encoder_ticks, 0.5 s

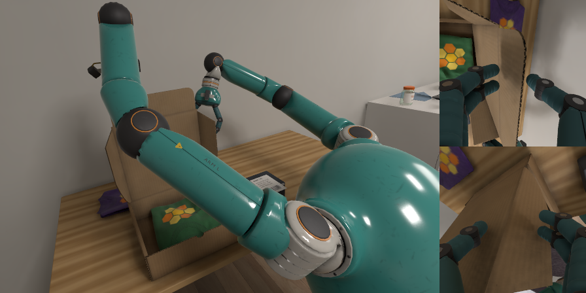R joints 133 54 -57 75 116 -98 -154, 549 -43 1078, -1 44 -90, -82 -51 -24, 65, tips 0 -41 146, 12 41 147, -12 40 147. L joints 152 53 -65 50 -86 105 10, 636 161 1215, 43 -19 -88, 80 -37 47, 34, tips 0 26 145, 12 -25 147, -12 -25 146. Torso joints 323. Base. Camera -27 561 1362, 59 -71 -39, -79 -61 -9
3561,2663,1400,2897,3364,932,299,65,0,-41,146,12,41,147,-12,40,147,3778,2655,1309,2619,1065,3240,2165,34,0,26,145,12,-25,147,-12,-25,146,323,0,0,2048

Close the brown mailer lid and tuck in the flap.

3561,2664,1400,2898,3364,932,300,65,0,-42,146,12,40,146,-12,41,147,3778,2654,1309,2618,1065,3240,2165,23,0,21,145,12,-18,147,-12,-21,146,323,0,0,2048
